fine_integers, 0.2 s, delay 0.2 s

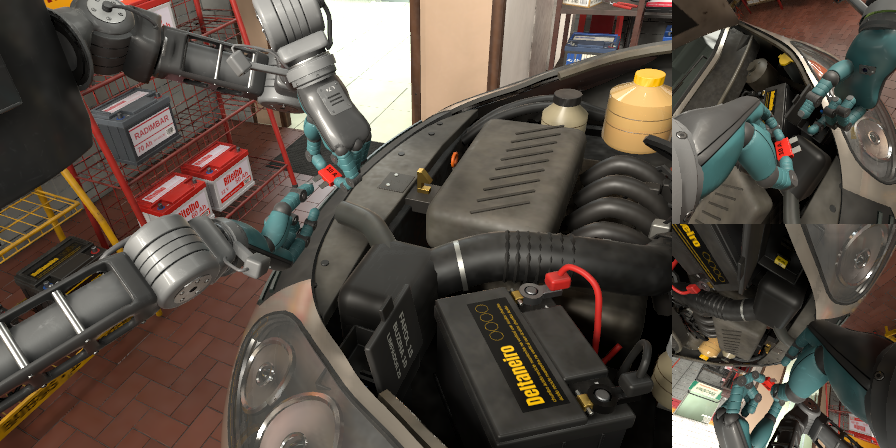R 487 127 979, 11 97 22, -9 23 -97, 19, tips 15 23 125, 15 71 125, 6 44 74, -10 40 66. L 493 186 982, -17 11 -98, -90 38 20, 16, tips 16 -22 106, 18 -62 109, 6 -44 65, -10 -42 58. Camera 830 -363 1367, -43 69 -58, 88 46 -10
48697,12703,97876,-13371,1540,-46,1931,1471,2294,12452,1519,7095,12542,606,4354,7423,-1004,4032,6588,49329,18577,98229,16821,-25439,-2806,1584,1616,-2230,10618,1821,-6227,10851,616,-4401,6539,-981,-4193,5815

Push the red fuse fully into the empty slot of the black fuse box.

48454,15010,98197,-13030,1881,140,716,1527,2984,12406,1582,6460,12501,601,4353,7430,-1004,4029,6523,49343,18581,98256,16826,-25435,-2799,1214,1585,-2368,10522,1822,-5754,10633,616,-4381,6596,-984,-4187,5884
